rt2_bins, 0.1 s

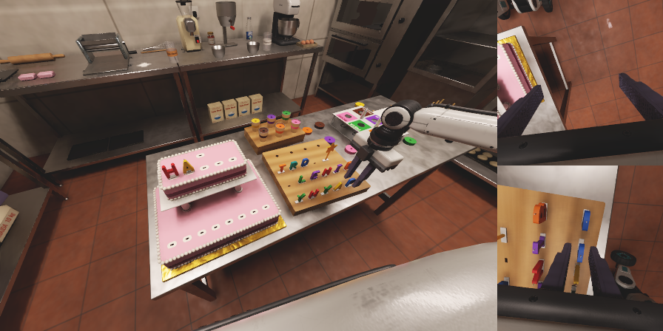R 406 -473 76, 0 0 -100, -100 -7 0, 30. L 392 411 320, 0 1 -100, 0 100 1, 128. Base. Head -15 48. Camera 146 -20 558, 65 -17 -74, -26 -97 0

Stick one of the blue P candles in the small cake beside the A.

0 128 128 128 128 128 128 195 128 128 128 128 128 128 0 128 128 128 128 128
